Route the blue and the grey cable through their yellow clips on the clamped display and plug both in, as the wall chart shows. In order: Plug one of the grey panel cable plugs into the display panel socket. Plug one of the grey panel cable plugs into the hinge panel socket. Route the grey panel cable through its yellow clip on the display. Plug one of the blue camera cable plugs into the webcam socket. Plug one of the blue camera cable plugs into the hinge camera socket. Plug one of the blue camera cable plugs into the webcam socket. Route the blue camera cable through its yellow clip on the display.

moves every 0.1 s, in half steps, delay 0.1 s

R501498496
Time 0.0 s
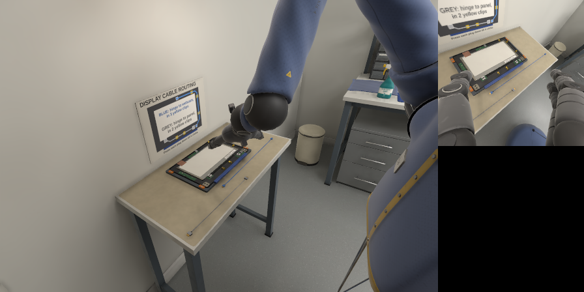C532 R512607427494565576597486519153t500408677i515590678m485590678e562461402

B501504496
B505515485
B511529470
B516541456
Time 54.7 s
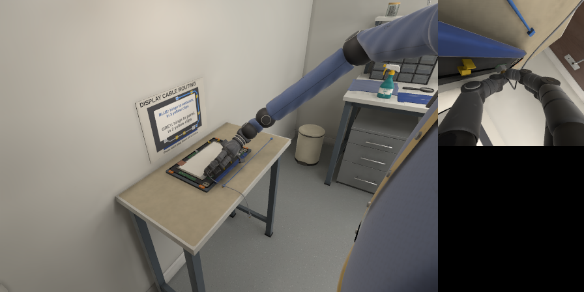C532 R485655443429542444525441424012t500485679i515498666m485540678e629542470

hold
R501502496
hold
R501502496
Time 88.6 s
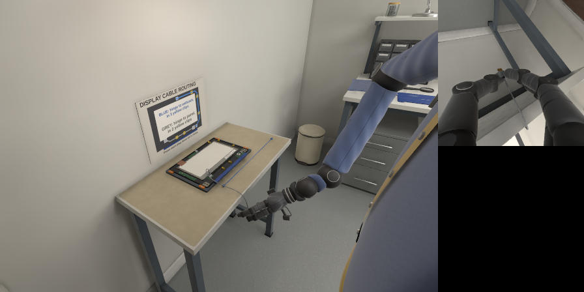C532 R523689413416554502466450421020t500476677i515497667m485540678e655565457

Rt500515500i500498500
hold
Ri500497499
Ri500494496
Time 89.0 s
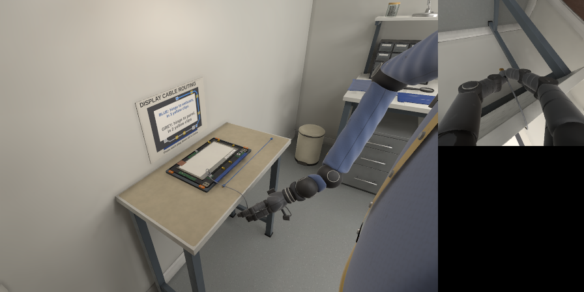C532 R523689413416554502466450421014t500483679i515499670m485540678e655565457

Ri500490493
Ri500488491
hold
hold
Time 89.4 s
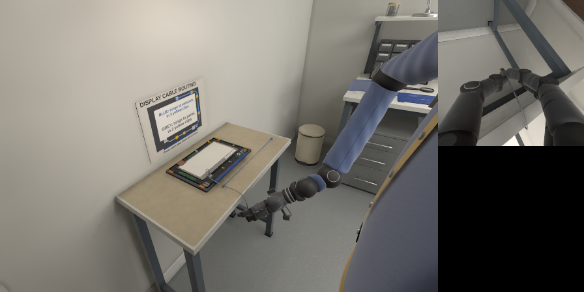C532 R523689413416554502466450421013t500484679i515499668m485540678e655565457

hold
R513464494500500504500
R526430489499498508500e544460504
R532410489498494510500e554444504
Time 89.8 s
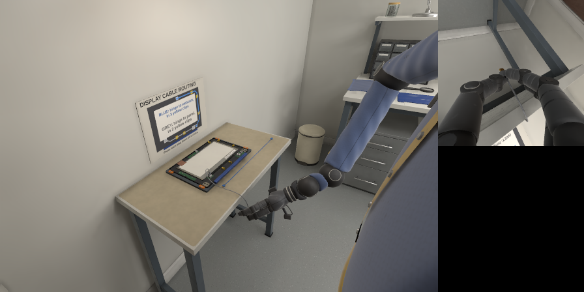C532 R524685412415553502466449421013t500484679i515498668m485540678e657564457

R524410492498492510500e555442502
R520408499499492508500e556438500
R516408504500490504500
R512408509499488502500
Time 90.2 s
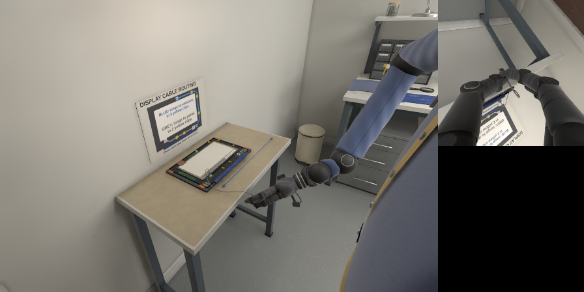C532 R530664411412548497474447419013t500484679i515498667m485540678e671549457

R509410514499488502500
R508416524499486502500
R505424536500484500500
R502438550500482500500
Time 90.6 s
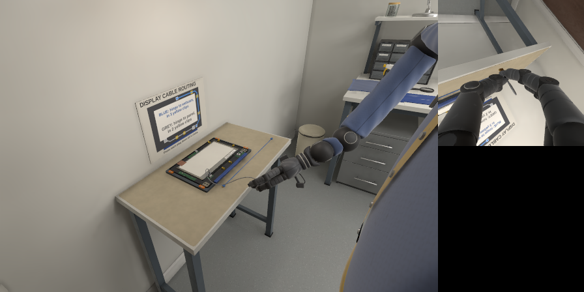C532 R532647416413547489482447417013t500484679i515498667m485540678e683535455

R499450564500480500500
R496464578500478500500e513458501
R492470587500478500500
R491474591500478500500
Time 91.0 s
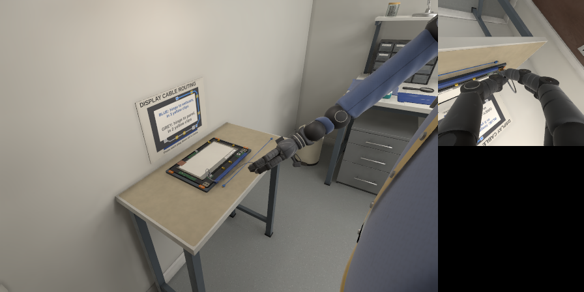C532 R531640429415547478492447416013t500484679i515498667m485540678e687528455

R491478591500478500500
R488484587501478498500
R484494586503480497500
R479502586503484497500
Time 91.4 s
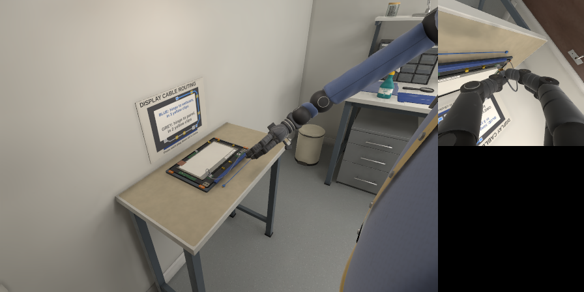C532 R530636448419547465505446416013t500484679i515498667m485540678e684524457

R478508586503486497500e440502528
R474512584503488497500e433502530
R475514582504488495500e428504530
R478520573504490495500e432510527
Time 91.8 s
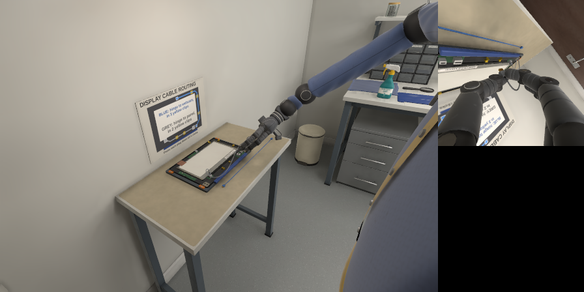C532 R525639468425550457514448416013t500484679i515497667m485540678e669524464

R479520565505492498500
R483526549
R484528535503498499500
R489530524
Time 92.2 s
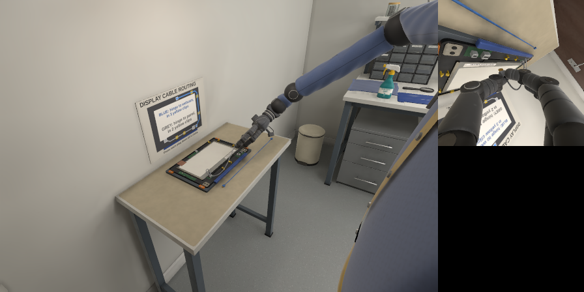C532 R521644479427551455517449416013t500484679i515497667m485540678e660526467

R490528515
R495520509
R496508505
hold
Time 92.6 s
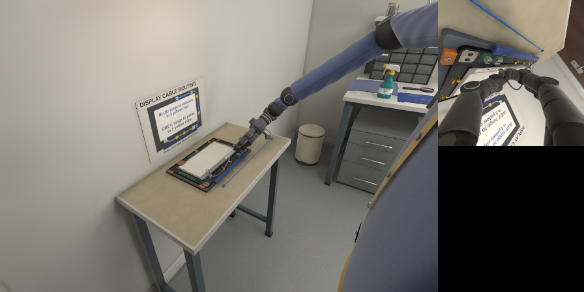C532 R519650482427551454517449416013t500484679i515497667m485540678e654530468

hold
hold
R497504497495500502500
R495510496489498506500
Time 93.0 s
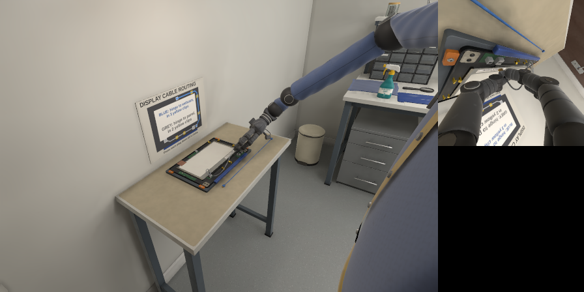C532 R519650483427551455517449416012t500484679i515497667m485540678e654530468

R498512495489498506500
R498508495492500503500
R499504497
R500502496
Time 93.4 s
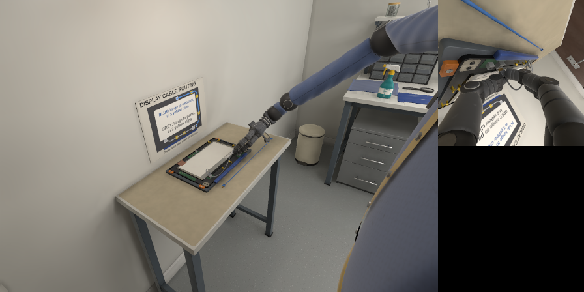C532 R519653482426546451519444419012t500484679i515497667m485540678e652535468

hold
R499500497
hold
R501498498
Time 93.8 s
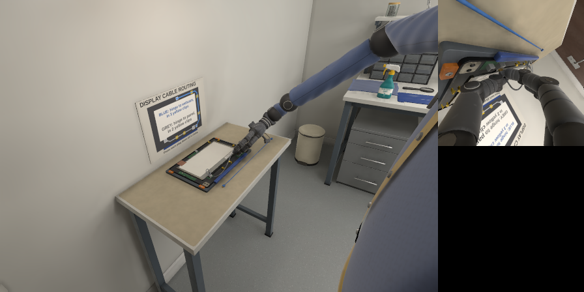C532 R519653482426545451519444419012t500484679i515497666m485540678e651535468

Ri500498501
hold
Ri500496502
R500498494i500494501
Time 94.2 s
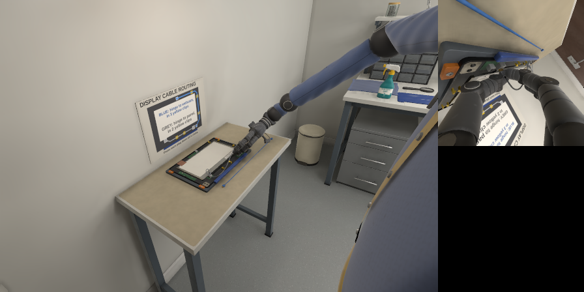C532 R519653482426546451519444419012t500484679i515498668m485540678e651535468

R501498492i500492499
R501498492i500491497
hold
hold
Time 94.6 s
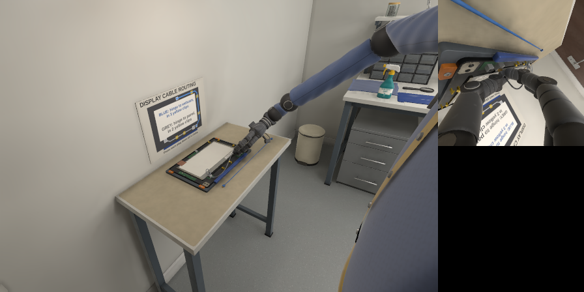C532 R519653482426546451519444419013t500483680i515497669m485540678e652535468

hold
R500496496
hold
R500496494499500502500
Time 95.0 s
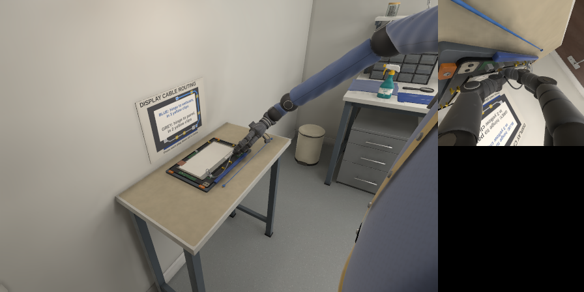C532 R519653482426546451519444419013t500483680i515496669m485540678e652535468

R500496494
hold
hold
R499492497
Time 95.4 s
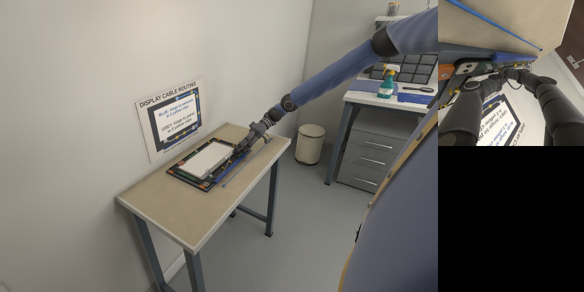C532 R519653481425545451519444419013t500483680i515496669m485540678e652535467

R500486496
R499484497
R499486497
hold
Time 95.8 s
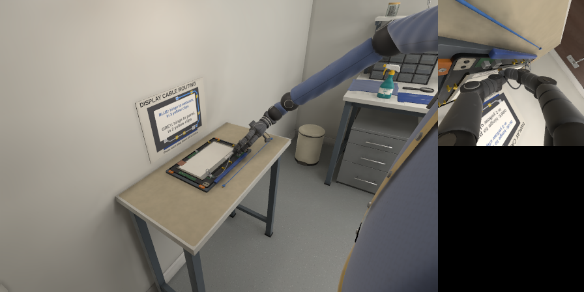C532 R519651481425545451519444419013t500482680i515496669m485540678e653535467

R501494496
hold
hold
R499496497
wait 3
R503500499499496504500
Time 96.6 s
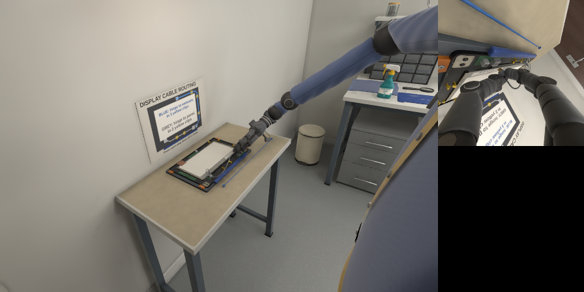C532 R519650481425545451519444420013t500482680i515496669m485540678e653534467

R504504500495492507500
R504506500495492509500
R502502501495492509500
R503500499
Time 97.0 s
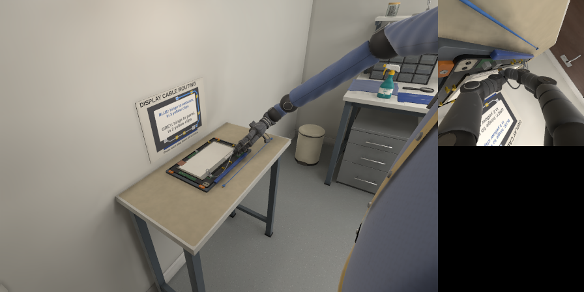C532 R520652482426539445527442423013t500482680i515496669m485540678e650538467

R501498498499496504500
hold
hold
R499500497
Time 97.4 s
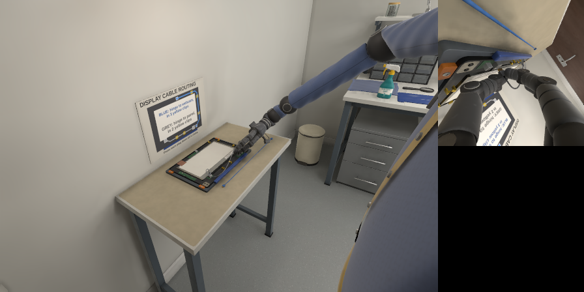C532 R520652482426537444529442424013t500482680i515496669m485540678e649539467

R501504498
R501504498
R501502498
hold
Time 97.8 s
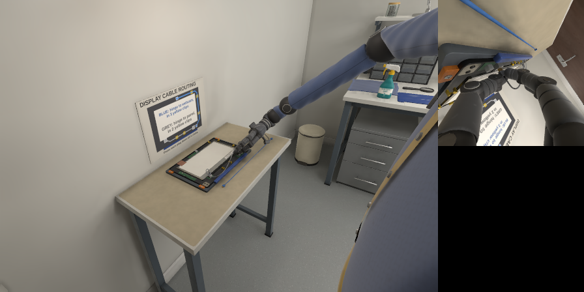C532 R520653482426537443529442424013t500482680i515496669m485540678e649540467

R501502498
hold
hold
hold
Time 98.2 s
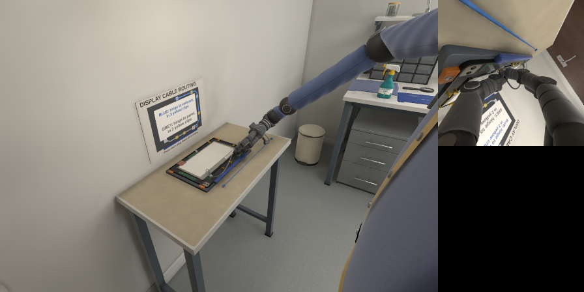C532 R520653482426537444529442424013t500483680i515496669m485540678e649540467

R501496496
R501494496
hold
R501496498
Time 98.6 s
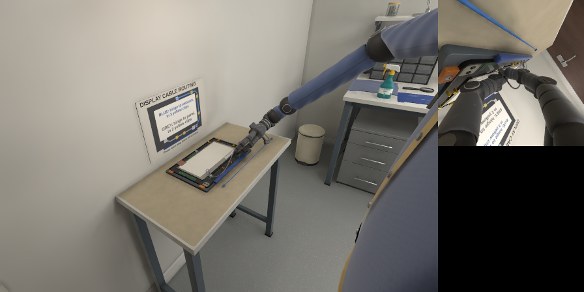C532 R520653482426537444529442424013t500482680i515496669m485540678e649540467

R501498498
R501500498
hold
R501502498
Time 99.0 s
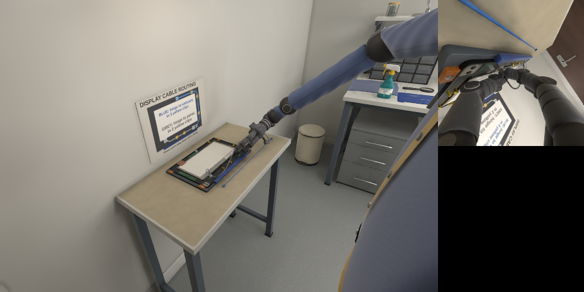C532 R520653482426537444529442424013t500483680i515496669m485540678e649540467

hold
hold
R501500496
hold
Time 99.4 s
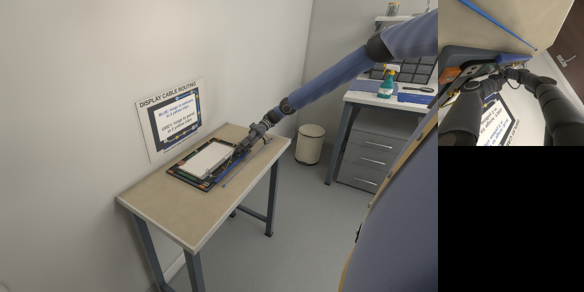C532 R520653482426537444529442424013t500483680i515496669m485540678e649540467

hold
hold
R501502498
hold
hold
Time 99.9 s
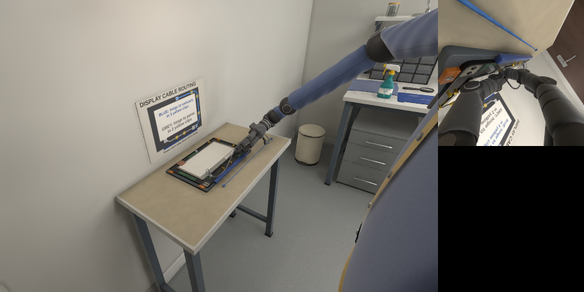C532 R520653482426537444529442424013t500483680i515497669m485540678e649540467

R501502496
hold
hold
R501502496500504500500
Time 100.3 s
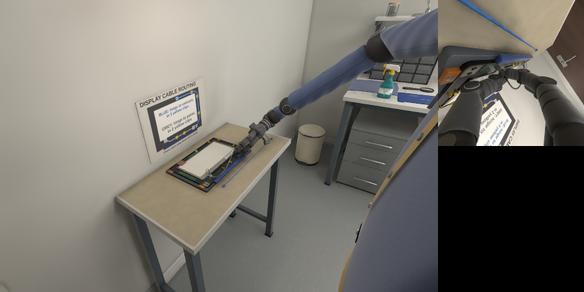C532 R520653482426537444529442424013t500483680i515497669m485540678e648540467

R501502496500506500500
R503502497500506500500
R501502498500508500500
R501502498500508500500e503508497
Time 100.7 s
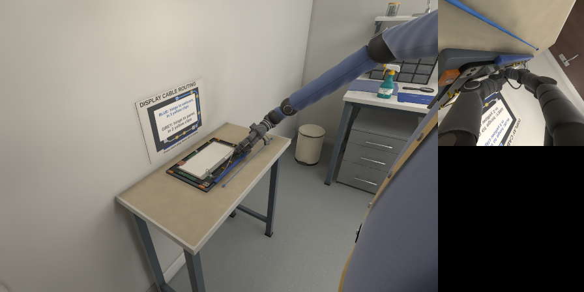C532 R520653482425537446527442423013t500483680i515497670m485540678e650541467

R501502496500506500500
R501502498500504500500
hold
hold
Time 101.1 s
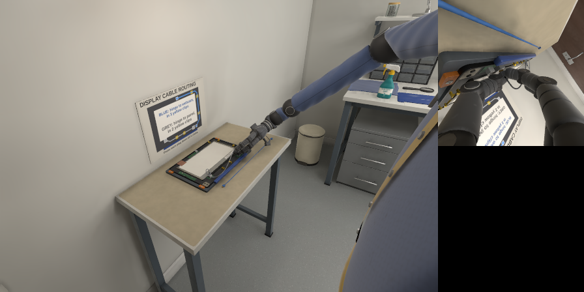C532 R519654482423537449524443422013t500483680i515497670m485540678e652541466

hold
hold
R503504499
hold
R503506499
